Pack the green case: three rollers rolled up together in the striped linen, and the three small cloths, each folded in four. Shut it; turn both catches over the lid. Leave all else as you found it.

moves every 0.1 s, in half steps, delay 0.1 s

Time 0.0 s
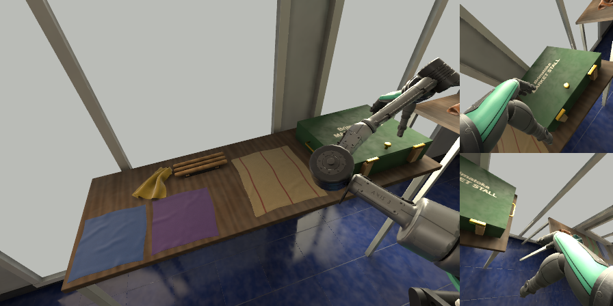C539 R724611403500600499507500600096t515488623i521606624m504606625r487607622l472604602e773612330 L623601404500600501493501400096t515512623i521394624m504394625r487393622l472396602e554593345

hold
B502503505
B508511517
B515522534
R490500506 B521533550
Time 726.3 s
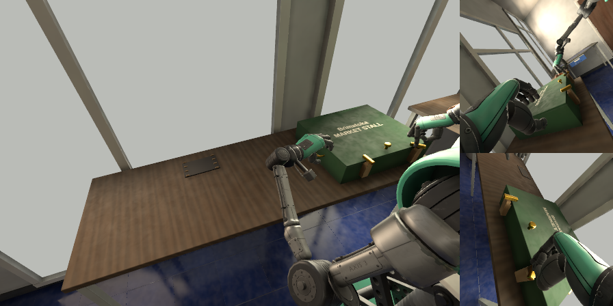C539 R673643425495600502411495545000t521543580i518545623m506543574r490540566l478538560e757574360 L572627400556574537438567459045t515483625i521423626m504423625r488423622l472421609e538632296

R504498514
R506500513i499505502
R506500513
R507500511i499505502
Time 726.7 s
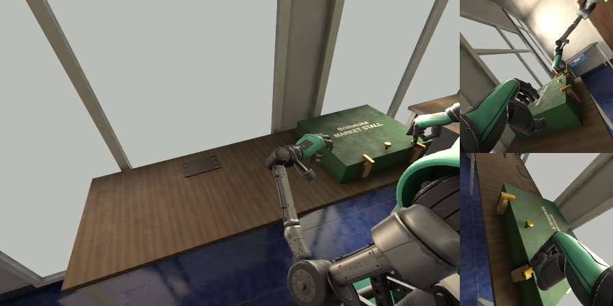C539 R673643427495600502411495545000t521544581i517548625m506543574r490540566l478538560e756575361 L572627400556574537438567459045t515483625i521423626m504423625r488423622l472421609e538632296

R506500510i499504501
R505500507
R504500505i499502500
hold
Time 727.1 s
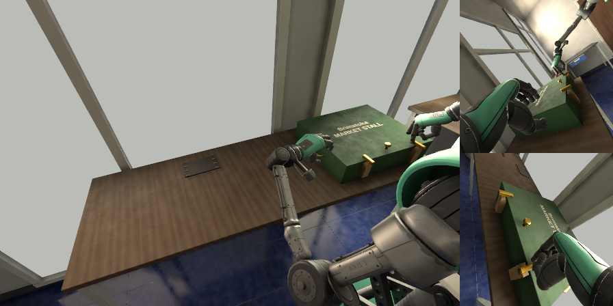C539 R674643429495600502411495545000t521544580i516552626m506543574r490540566l478538560e756575361 L572627400556574537438567459045t515483625i521423626m504423625r488423622l472421609e538632296

Ri500499500
hold
hold
R495492497 L499494495t500505500i500495500m500495500r500495500l500495500
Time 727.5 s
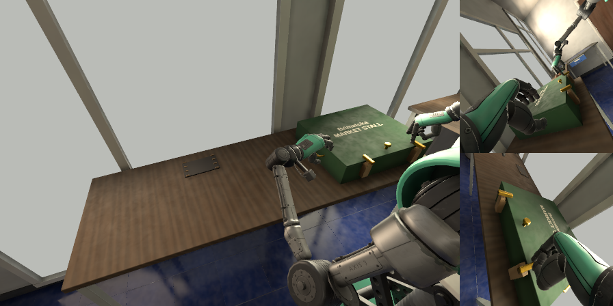C539 R675643429495600502411495545000t521544580i516553626m506543574r490540566l478538560e756575361 L572627400556574537438567459045t515483625i521423626m504423625r488423622l472421609e538632296

R489484496i500496499 L497490489499498502500t500511500i500489500m500490500r500489500l500489500
R484468491i501496499 L494484483t500515500i500485500m500485500r500485500l501489499
R486456488i501497499 L491480479499498502500t500517500i500484500m500483500r500483499l501489497
R492450486 L489476475499496502500t500517499i500483499m500483500r500486499l500488495
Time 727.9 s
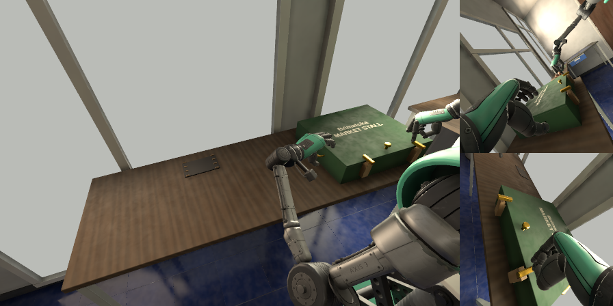C539 R672638428495600502411495545000t521544580i517548625m506543574r490540566l478538560e756574360 L571625397555575537438566458077t515499625i521407626m504407626r487407622l473407608e537631293

R498450483 L489476475r500490499l500491496
R507454479 L489476475499498502500r500493500l499493497
R515456474e512486468 L491476476496498502500l500497498
R518458473e512488463 L491476476496496502500
